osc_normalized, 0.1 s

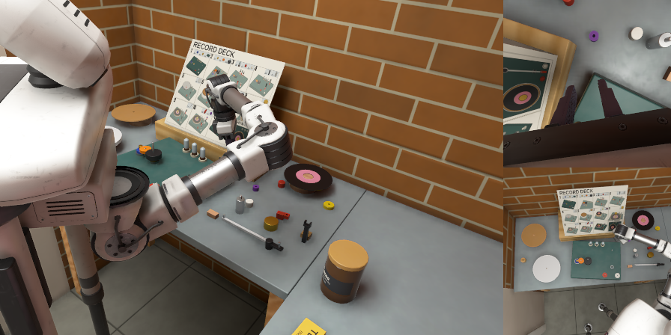R 553 437 128, 22 -4 -97, -27 -96 -2, 34. Base. Camera 340 -595 719, 23 82 -52, 97 -22 8

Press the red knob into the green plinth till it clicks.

[0.148, -0.039, -0.001, -0.016, -0.050, 0.028, 0.39, 0.000, 0.000, 0.000]
